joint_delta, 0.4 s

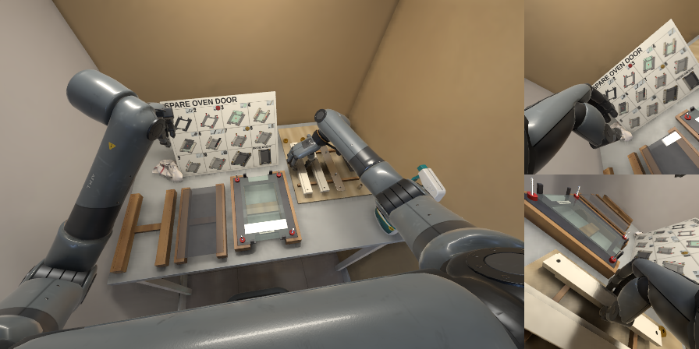R joints 35 31 -22 61 76 -81 -82, 595 -236 11, 0 0 -100, 0 100 0, 28, tips 17 20 124, 25 65 125, 6 66 124, -14 65 121. L joints 24 31 -18 125 21 -101 37, 552 190 277, 0 0 -100, -100 0 0, 20, tips 17 -29 123, 25 -65 125, 6 -65 125, -13 -40 67. Torso joints 755. Base. Camera 122 -10 669, 57 -8 -82, -14 -99 0

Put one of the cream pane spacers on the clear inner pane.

R486525516576504470549485t502529492i499483495m500493498r500496499 L499500500502500499500501t500499500i500500500r500500500 B500500500
